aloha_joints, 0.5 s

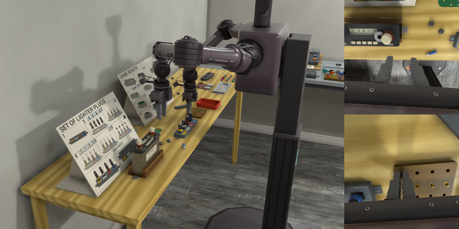R joints 89 41 -121 98 -58 -5 -35, 449 -209 833, 0 0 -100, 2 -100 0, 4. L joints 121 63 -124 122 -78 8 142, 400 278 1009, 0 0 -100, -6 -100 0, 32. Torso joints 781. Base. Camera -217 1651 1661, 35 -85 -40, -92 -39 1
[2.108, 1.097, -2.160, 2.123, -1.363, 0.145, 2.478, 0.29, 1.557, 0.722, -2.115, 1.716, -1.018, -0.093, -0.614, 0.03, 0.781, 0.000, 0.000, 0.000]

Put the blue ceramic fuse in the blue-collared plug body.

[2.108, 1.098, -2.160, 2.123, -1.363, 0.144, 2.478, 0.29, 1.637, 0.730, -2.055, 1.823, -1.134, -0.059, -0.519, 0.00, 0.781, 0.000, 0.000, 0.000]
